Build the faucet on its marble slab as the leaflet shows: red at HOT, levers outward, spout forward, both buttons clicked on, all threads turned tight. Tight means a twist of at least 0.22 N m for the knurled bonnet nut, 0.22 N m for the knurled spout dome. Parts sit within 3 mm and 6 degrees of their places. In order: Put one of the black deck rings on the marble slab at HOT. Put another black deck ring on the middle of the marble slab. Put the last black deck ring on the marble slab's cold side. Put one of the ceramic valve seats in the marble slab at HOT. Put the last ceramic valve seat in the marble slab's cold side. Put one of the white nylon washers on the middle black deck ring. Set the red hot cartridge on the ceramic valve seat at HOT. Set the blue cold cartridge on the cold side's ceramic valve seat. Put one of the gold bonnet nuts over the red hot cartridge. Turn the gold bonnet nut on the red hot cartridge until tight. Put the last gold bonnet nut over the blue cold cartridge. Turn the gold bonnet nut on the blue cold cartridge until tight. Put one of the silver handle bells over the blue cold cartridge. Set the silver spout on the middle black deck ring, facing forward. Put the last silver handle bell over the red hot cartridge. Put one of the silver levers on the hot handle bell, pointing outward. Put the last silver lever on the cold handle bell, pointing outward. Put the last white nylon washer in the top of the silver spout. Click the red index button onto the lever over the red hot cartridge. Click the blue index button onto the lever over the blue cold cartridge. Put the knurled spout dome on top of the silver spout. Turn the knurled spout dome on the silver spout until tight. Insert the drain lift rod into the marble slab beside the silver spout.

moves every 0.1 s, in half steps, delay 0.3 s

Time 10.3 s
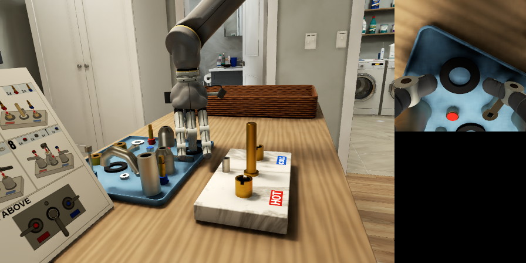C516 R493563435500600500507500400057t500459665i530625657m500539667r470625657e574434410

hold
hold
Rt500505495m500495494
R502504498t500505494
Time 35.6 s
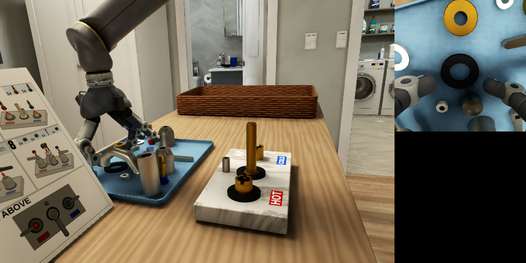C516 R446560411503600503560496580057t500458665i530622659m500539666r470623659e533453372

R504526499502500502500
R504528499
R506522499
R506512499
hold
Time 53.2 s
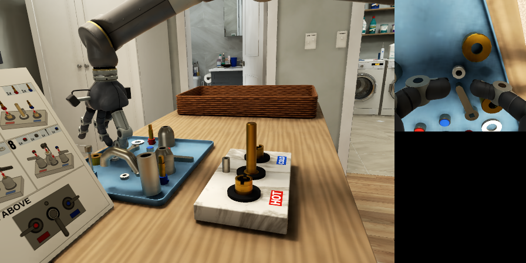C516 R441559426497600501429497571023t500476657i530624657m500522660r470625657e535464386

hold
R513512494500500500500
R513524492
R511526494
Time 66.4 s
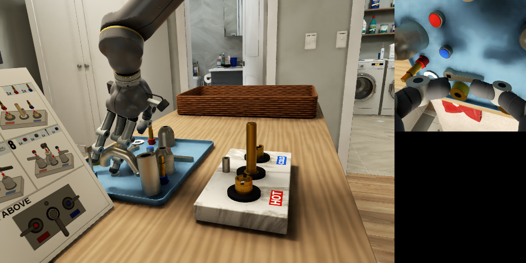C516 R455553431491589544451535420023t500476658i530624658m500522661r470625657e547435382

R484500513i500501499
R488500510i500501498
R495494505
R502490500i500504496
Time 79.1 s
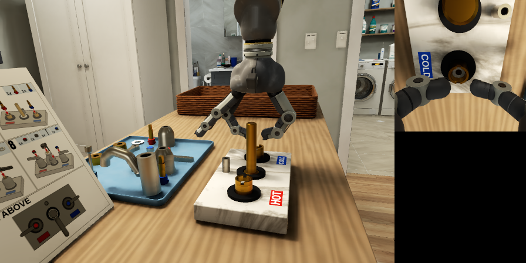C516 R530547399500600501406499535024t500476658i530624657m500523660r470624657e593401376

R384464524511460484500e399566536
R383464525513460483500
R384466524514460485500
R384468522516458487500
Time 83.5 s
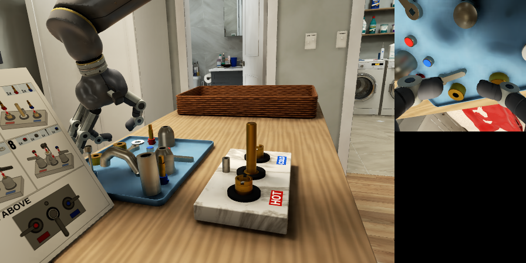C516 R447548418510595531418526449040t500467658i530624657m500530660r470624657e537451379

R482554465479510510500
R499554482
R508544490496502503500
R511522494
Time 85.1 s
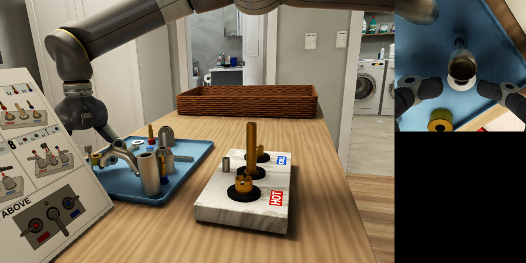C516 R432564402496600498410495456040t500467658i530624657m500530660r470624657e533468384

hold
Rt500507500m500495500
hold
Rm500495500
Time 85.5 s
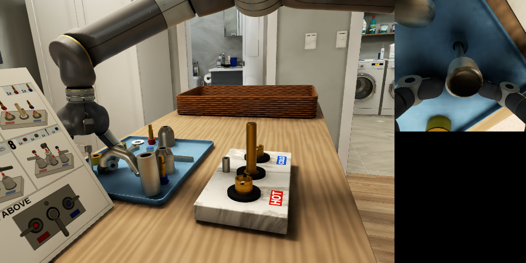C516 R432567401495600497410494456040t500467658i530624657m500530660r470624657e533469385

Rm500495500
Rt500498500m500498499
Rt500500499i500496504m500495498r500496504
Ri500493506m500495497r500493506
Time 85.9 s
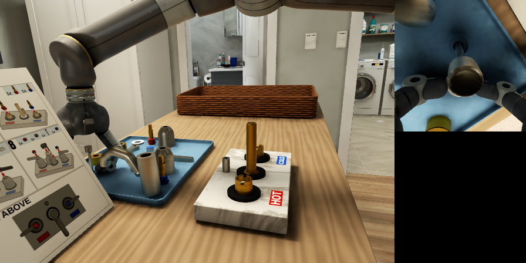C516 R432567401495600497410494456031t500473658i530624657m500527661r470624657e533469385

Rt500503499i500493506m500495498r500493506
Ri500492506r500492506
R510498496i500492506r500492506
R510496496i500492506r500492506
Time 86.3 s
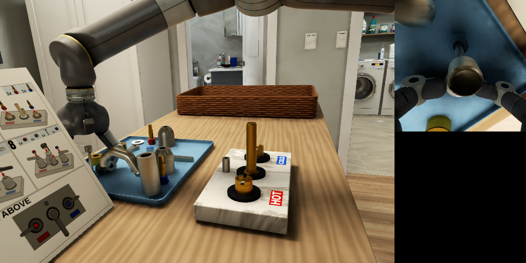C516 R432567401495600497410494456031t500471658i530620661m500525660r470620661e533469385

R510490498i500492505r500492505
R510484498e486540488
R508480499r500495503e488540490
R508474499i500496502r500495503
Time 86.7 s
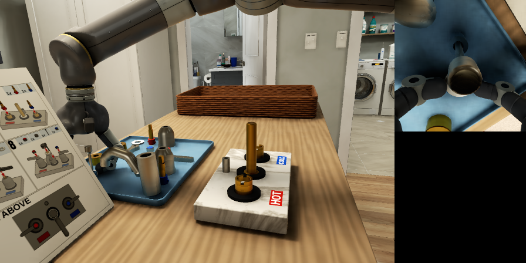C516 R432566401495600497410494456030t500471658i530609669m500525660r470609669e533468385

R510468496i500495503r500495503
R510474496
R510486496
hold
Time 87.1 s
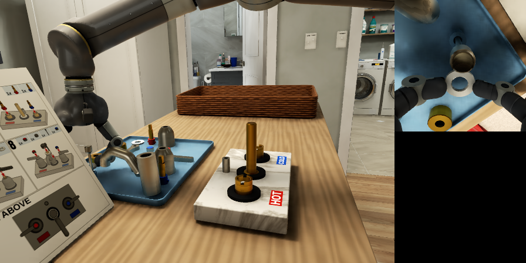C516 R432560401495600497410494456030t500471658i530604672m500525660r470603673e534465386

hold
hold
R508502499
R513490504
R523470514500502500500
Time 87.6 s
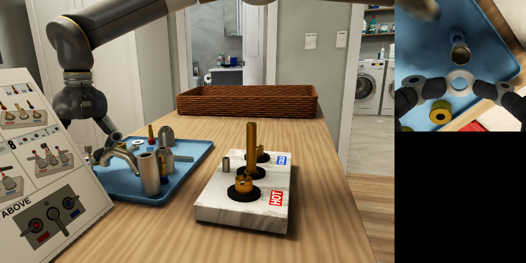C516 R432558401495600497410494456030t500471658i530601674m500525660r470602673e535464386

R533446527500504500500
R544432533500504500500
R555432523500504500500
R568444508502506500500
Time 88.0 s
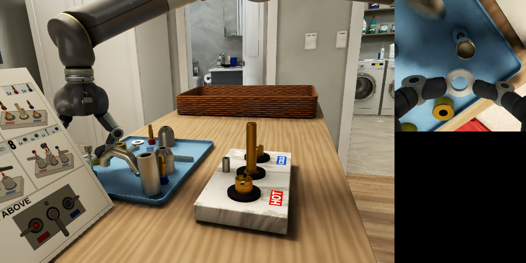C516 R433555403495600497410494456030t500471658i530601674m500525660r470602673e536462387

R579452498
R585462485500504498500
R591474474500504498500e547456512
R599480464500504498500
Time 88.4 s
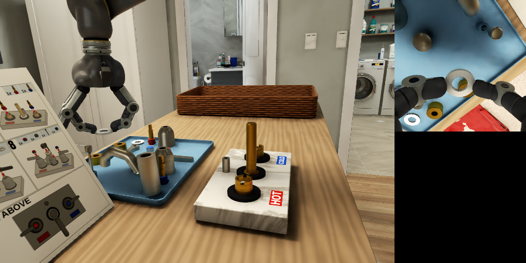C516 R445541408494600498409494460030t500472658i530601674m500525660r470602673e547445392

R608482459498504498500
R615484451498504498500
R617486451500504498500
R617484451500504498500
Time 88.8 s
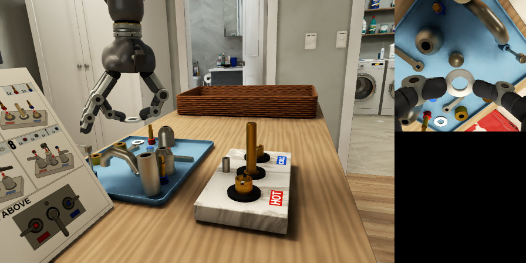C516 R464535403494600499407494463030t500471658i530601674m500525660r470602673e564426393

R617484451497504496500e557460476
R615484451497504496500e554464472
R610486454498504498500e550466463
R598488458500504498500e542472460
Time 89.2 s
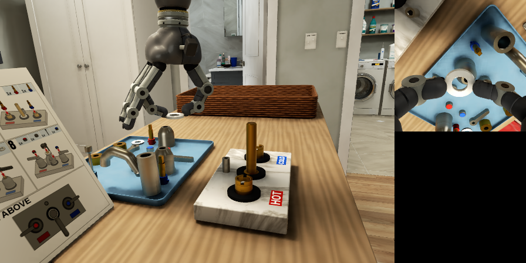C516 R490531393494600500406494466030t500471658i530601674m500525660r470601673e582409386

R585492463
R568498470498502498500
R547508479
R528510487
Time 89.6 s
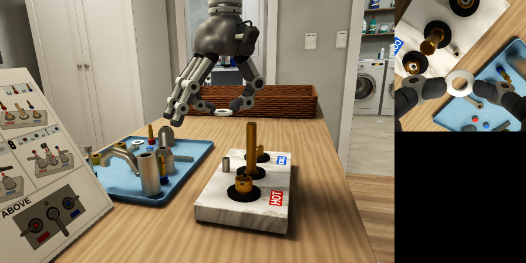C516 R514529383495600500405495469030t500472658i530601674m500525660r470601673e599398372

R513506494
hold
hold
hold
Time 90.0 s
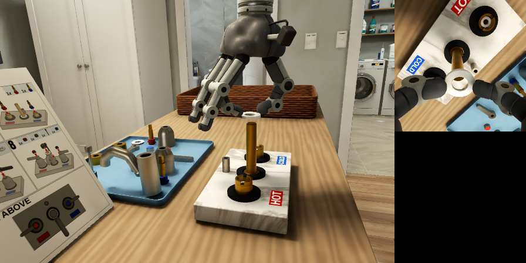C516 R524530379496600500405496470030t500472658i530601674m500525660r470601673e604394363

hold
R504502497
R506508497500500498500
R506508497
R504506497
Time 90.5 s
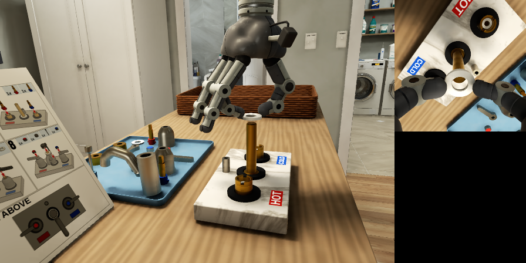C516 R524531378496600499405496470030t500471658i530601674m500525660r470601673e604395364

R504504499
R504502499
R504502499
R504504497
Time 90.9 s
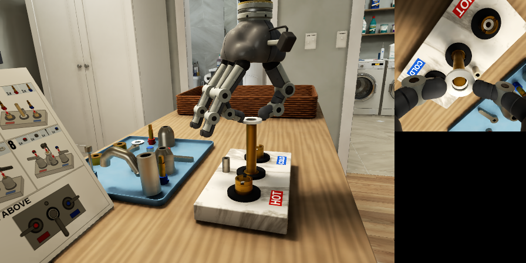C516 R525532378497600499405497470030t500471658i530601674m500525660r470601673e602395366

R504504497
R504504497
R504508497
R504512499
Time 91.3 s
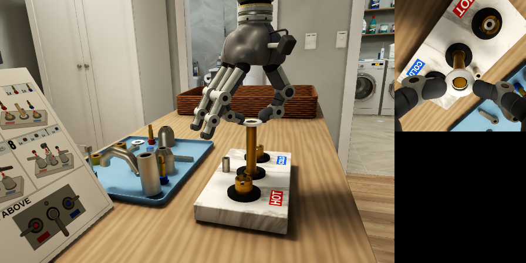C516 R525534378497600499405497470030t500472658i530601674m500525660r470601673e602396367

R504518499
R504524499t500504498i500499500m500496499r500499500
R502530498
R502536500500500502500
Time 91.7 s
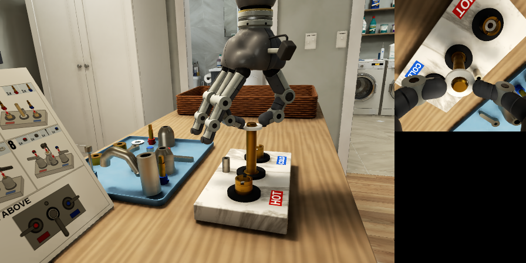C516 R525536378497600499405497470030t500471658i530601674m500525660r470601673e600397369

R504544497
R504546497
R504544499
R502540500
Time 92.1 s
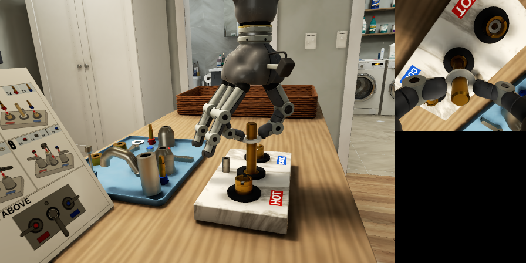C516 R525543378497600499405497470030t500472658i530600674m500526661r470600674e596399374

R502532498
R502526498
R504520499
R502516500
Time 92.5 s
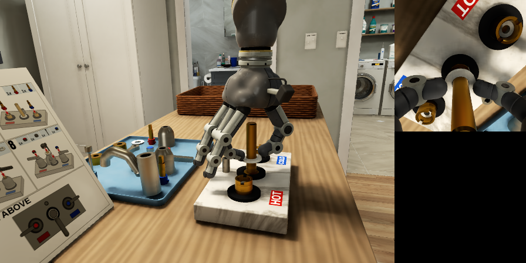C516 R525553378497600499405497470030t500472658i530600674m500526661r470600674e589403379

R502508500
hold
hold
Rt500501499m500497499
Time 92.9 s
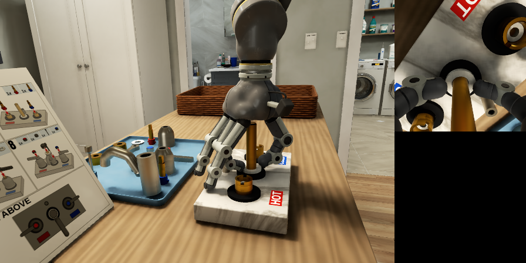C516 R525558378497600499405497470030t500472658i530600674m500526661r470600674e586405381

R502502498t500501500m500499500
Rt500498500m500502500
Rt500497500m500503500
Rt500495500m500505500
hold
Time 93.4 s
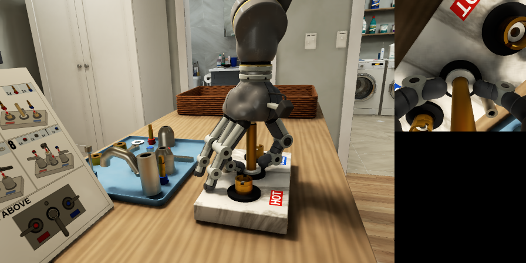C516 R525558378496600499405496470030t500472658i530600674m500526661r470600674e585405381

Rt500498500
hold
hold
hold
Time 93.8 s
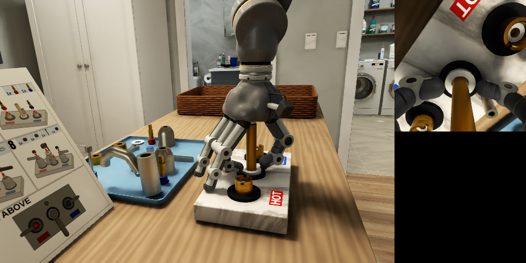C516 R525558378496600499405496470039t500468657i530600674m500530661r470600674e585405381

R502494500
R502484500
R504470499i500508496r500508496
R504458499i500515491r500515491
R502446498i500516489m500500499r500516489e523494504
R502434498i500514489r500514489e528490497
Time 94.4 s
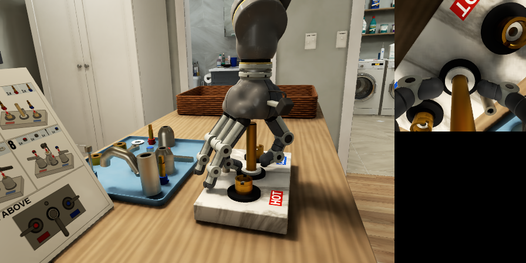C516 R525556378496600499405496470040t500467658i530600674m500531661r470600674e587404380

R502424500i500510492r500510492e529486483
R502418500i500507495r500507495
R504420497i500504497r500504497
R504426497
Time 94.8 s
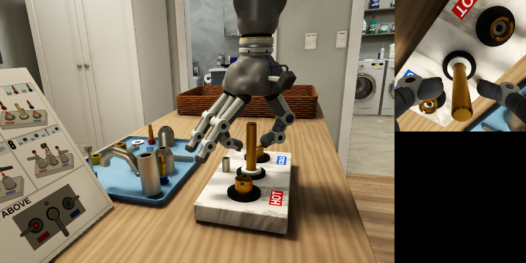C516 R525542378496600500405496470040t500467657i530619661m500531660r470619661e599398372

R504448497
R504476499i500503497r500502498
R504492499
hold
